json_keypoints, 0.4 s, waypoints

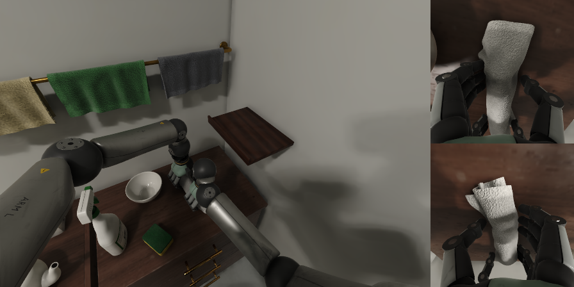R 536 -8 37, 16 9 -98, -48 87 0, 57, tips 0 -39 145, 23 36 147, 0 37 147, -23 37 147. L 648 58 41, 13 3 -99, 48 -88 4, 64, tips 0 42 145, 23 -40 146, 0 -40 147, -23 -39 147. Base. Head -8 42. Camera 139 -12 706, 73 -10 -67, -14 -99 0
{"right": {"points": [517.0, -17.9, 155.4, 555.0, -41.5, 37.5, 517.5, 26.3, 37.3], "thumb": [0.0, -38.5, 145.0], "index": [23.0, 36.3, 146.5], "middle": [0.0, 36.6, 146.6], "ring": [-23.0, 36.8, 146.6]}, "left": {"points": [632.2, 54.5, 159.7, 668.5, 20.8, 42.6, 627.9, 94.6, 39.1], "thumb": [0.0, 42.1, 145.0], "index": [23.0, -40.1, 146.3], "middle": [0.0, -39.8, 147.0], "ring": [-23.0, -39.0, 146.9]}, "base": [0.0, 0.0, 0.000], "head": [-0.140, 0.732]}

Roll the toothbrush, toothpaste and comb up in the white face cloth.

{"right": {"points": [520.9, -24.4, 156.6, 559.1, -48.3, 38.7, 521.3, 20.1, 38.5], "thumb": [0.0, -39.4, 144.8], "index": [23.0, 37.1, 146.3], "middle": [0.0, 37.0, 146.5], "ring": [-23.0, 37.8, 146.6]}, "left": {"points": [636.1, 48.3, 160.3, 672.6, 15.0, 42.9, 631.5, 89.6, 39.9], "thumb": [0.0, 42.3, 144.9], "index": [23.0, -40.7, 146.8], "middle": [0.0, -40.0, 147.1], "ring": [-23.0, -39.8, 146.9]}, "base": [0.1, -0.3, -0.001]}
